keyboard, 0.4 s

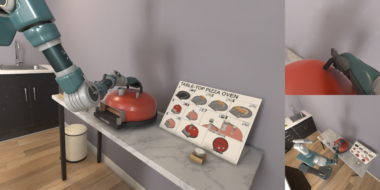R -39 259 1050, 32 81 49, 49 -58 65, 0, tips 57 99 79, 22 51 80, 5 53 82, -12 49 78, -29 47 75. Base. Camera 1284, 2 26 96, 100 -9 0

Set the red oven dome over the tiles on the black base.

> f1
